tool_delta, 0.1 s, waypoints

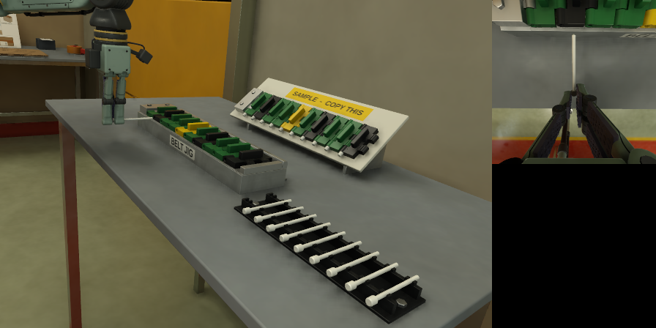R -265 214 817, 0 100 0, 59 0 -81, 7. Base. Camera 269, 4 34 94, 99 -11 0

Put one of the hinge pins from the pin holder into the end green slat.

R502454501500500500493 B500500500
